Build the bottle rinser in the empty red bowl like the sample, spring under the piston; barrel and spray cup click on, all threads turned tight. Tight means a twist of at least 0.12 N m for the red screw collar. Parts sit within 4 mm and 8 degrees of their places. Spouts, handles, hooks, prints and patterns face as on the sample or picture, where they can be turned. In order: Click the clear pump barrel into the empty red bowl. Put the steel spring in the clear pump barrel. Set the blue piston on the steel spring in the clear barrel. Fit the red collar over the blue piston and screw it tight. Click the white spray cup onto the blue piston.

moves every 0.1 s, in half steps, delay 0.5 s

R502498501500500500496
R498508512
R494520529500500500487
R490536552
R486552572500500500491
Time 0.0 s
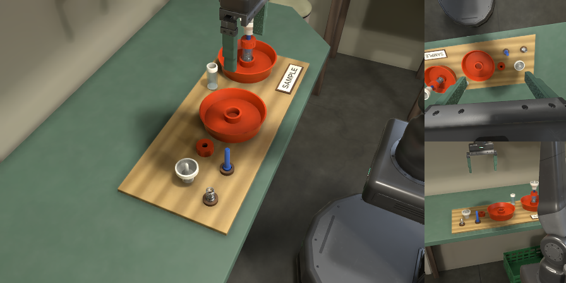C549 R510605395500600500453500412110e602543396

R480562585
R478566588500500500491
R479564590
R479564590502500501491
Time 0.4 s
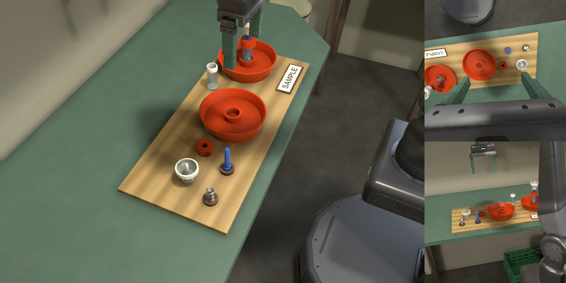C549 R509608399500600500453500412097e601543397

R479564590
R479566590502500501491
R479566590
R479564590500500500493
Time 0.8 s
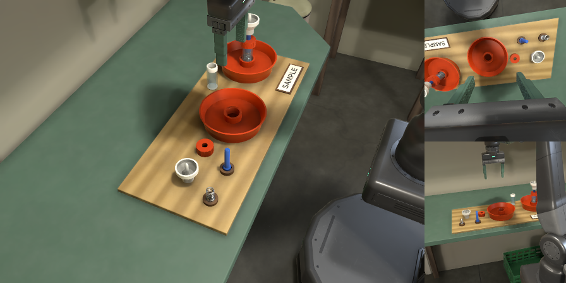C549 R504622417501600500453500412079e595545400

R480566585
R483568580
R487562559
R493552536
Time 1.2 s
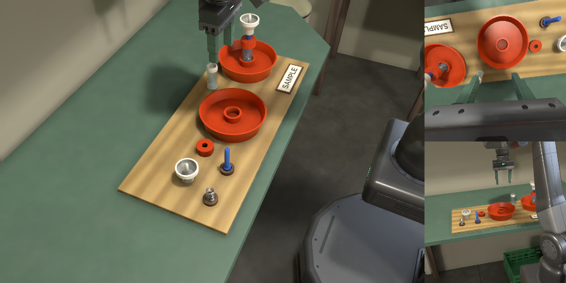C549 R500636436500600500453500412061e585549406

R497532516
R500512506
hold
hold
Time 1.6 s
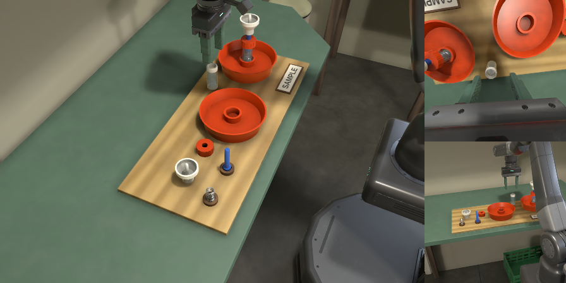C549 R495651454501600499453500412054e573556415

hold
hold
hold
R503496500
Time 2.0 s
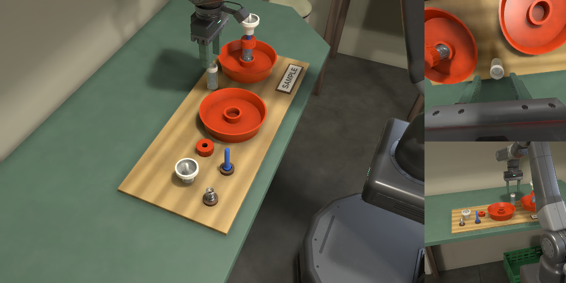C549 R494657457501600500453500412054e569559418

hold
R503498500
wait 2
R502510494
R503522490
R504534493
R503536497
R501534498
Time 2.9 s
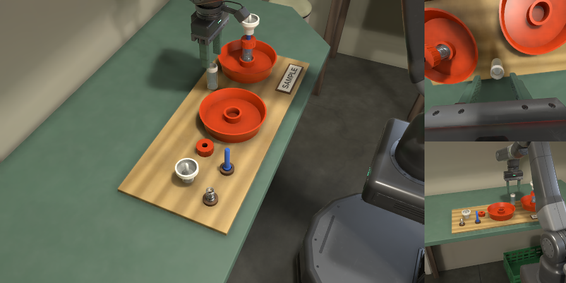C549 R495656457500600500453500412054e569559418

R501526498
R503516500
hold
hold
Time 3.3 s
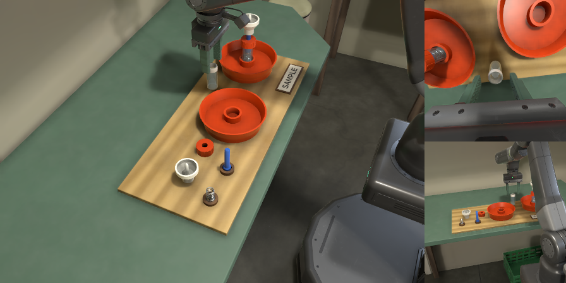C549 R495661456501600500453500412054e568559418

R501498498502500501462
hold
hold
hold
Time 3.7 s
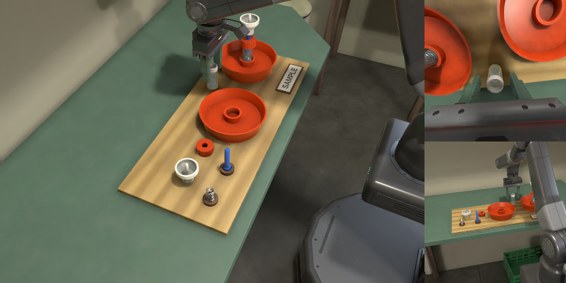C549 R495667456501600500453500412054e565561418

hold
hold
hold
hold
